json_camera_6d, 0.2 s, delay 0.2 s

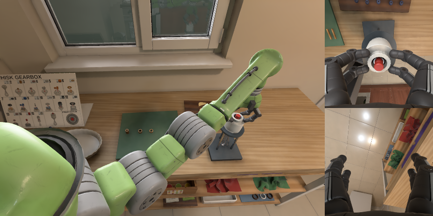R 582 293 456, 0 70 72, -38 -66 65, 126, tips 18 -74 147, 18 74 147, -18 74 147, -18 -74 147. L 305 44 641, 1 70 72, 100 2 -2, 34, tips 18 26 130, 18 -24 130, -18 -27 130, -18 27 130. Base. Head 28 46. Camera 718, 0 -70 -72
{"right": {"position": [0.582, 0.293, 0.456], "rotation": [-0.926, 0.272, -0.260, -0.377, -0.665, 0.645], "gripper": 0.126, "thumb": [0.018, -0.074, 0.147], "index": [0.018, 0.074, 0.147], "middle": [-0.018, 0.074, 0.147], "ring": [-0.018, -0.074, 0.147]}, "left": {"position": [0.305, 0.044, 0.641], "rotation": [0.026, -0.717, 0.697, 1.000, 0.015, -0.022], "gripper": 0.034, "thumb": [0.018, 0.026, 0.130], "index": [0.018, -0.024, 0.130], "middle": [-0.018, -0.027, 0.130], "ring": [-0.018, 0.027, 0.130]}, "base": [0.000, 0.000, 0.000], "head": [0.489, 0.799]}

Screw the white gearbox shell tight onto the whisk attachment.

{"right": {"position": [0.582, 0.293, 0.456], "rotation": [-0.926, 0.272, -0.261, -0.377, -0.664, 0.646], "gripper": 0.126, "thumb": [0.018, -0.074, 0.147], "index": [0.018, 0.074, 0.147], "middle": [-0.018, 0.074, 0.147], "ring": [-0.018, -0.074, 0.147]}, "left": {"position": [0.303, 0.047, 0.642], "rotation": [-0.616, -0.564, 0.550, 0.788, -0.445, 0.425], "gripper": 0.034, "thumb": [0.018, 0.026, 0.130], "index": [0.018, -0.024, 0.130], "middle": [-0.018, -0.027, 0.130], "ring": [-0.018, 0.028, 0.130]}, "base": [0.000, 0.000, 0.000], "head": [0.489, 0.799]}
